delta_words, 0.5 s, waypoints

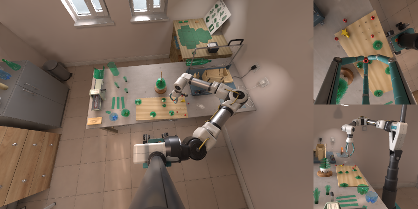R 172 969 431, 0 100 0, -81 0 -58, 13, tips 0 -12 198, 11 6 199, -12 7 199. Base. Camera 1153, 0 93 37, 100 0 0

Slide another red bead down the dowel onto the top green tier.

R left 47 up 90 away 89 tipaway 0 close 12t500508497i487495495m514491494 B500499500
